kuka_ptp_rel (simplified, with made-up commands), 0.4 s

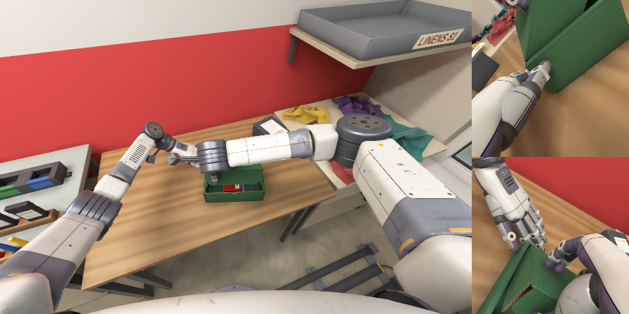R joints 78 13 -96 106 39 -88 97, 499 48 869, -1 0 -100, 100 -1 -1, 58, tips 14 9 124, 24 82 126, 6 83 125, -10 41 63, -21 39 57. L joints 46 19 -33 50 81 -84 -87, 606 151 751, -2 -13 -99, 7 99 -13, 28, tips 56 -104 75, 26 -141 100, 5 -153 103, -18 -145 97, -40 -123 85. Torso joints 673. Base. Camera 126 -4 1380, 65 -3 -76, -5 -100 0

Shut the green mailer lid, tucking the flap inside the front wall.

R: PTP_REL {A1 -0.44, A2 -0.06, A3 -1.05, A4 1.07, A5 -2.56, A6 -0.34, A7 1.49}
R: GRIP(43.2)
R: SET_thumb({thumb_x 0.0, thumb_y -0.9, thumb_z 0.5})
R: SET_ring({ring_x 0.1, ring_y -0.2, ring_z -2.4})
R: SET_little({little_x -0.4, little_y 0.4, little_z -2.5})
L: PTP_REL {A1 -0.03, A2 0.03, A3 0.00, A4 0.09, A5 0.00, A6 0.00, A7 0.04}
L: SET_index({index_x 0.7, index_y -0.2, index_z -1.4})
